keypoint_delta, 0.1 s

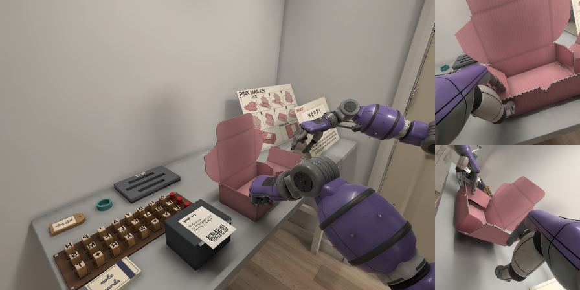R 314 349 785, -41 91 3, -88 -38 -30, 25, tips 15 21 125, 15 77 126, 6 44 74, -10 40 66. L 141 398 515, 13 95 29, 79 9 -61, 5, tips 22 -52 119, 16 -100 125, 6 -44 74, -10 -40 66. Base. Camera 449, 0 39 92, 100 -1 0

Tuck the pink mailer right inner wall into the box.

R497513501489497497498498499t500498500i500497500m500500500r500500499 L499501500498501503505502497t500499499i499502501m500500500r500500500
